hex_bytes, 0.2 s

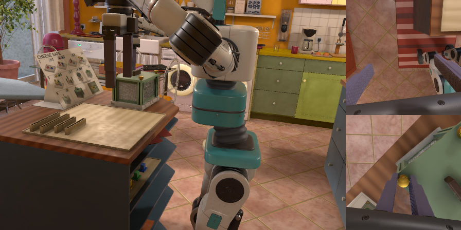R -208 325 1763, 0 100 0, 36 0 -93, 24. L -134 185 847, 0 100 0, 16 0 99, 128. Base. Camera 1356, 2 32 95, 100 -5 0

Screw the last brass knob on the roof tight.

8008008008077FEAAEB1C800800800800800800000800800800
